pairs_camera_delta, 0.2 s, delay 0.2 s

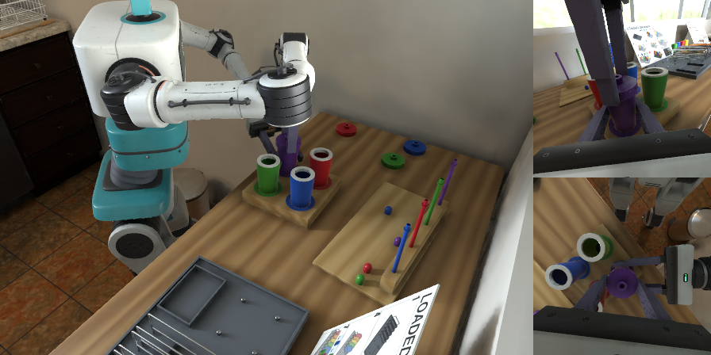R 60 -101 1091, -1 78 62, -14 -62 77, 68. L 62 -51 1121, 39 78 -49, -91 25 -33, 56. Base. Camera 1578, 1 -79 -62

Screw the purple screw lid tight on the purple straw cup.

R: position x=+1 y=+1 z=+1 rotation rx=-0.5 ry=+38.8 rz=+30.6 grip=-10 | L: position x=+0 y=+0 z=+0 rotation rx=+0.0 ry=-0.1 rz=+0.0 grip=-10 | base forward=+0 left=+0 turn_left=+0.0
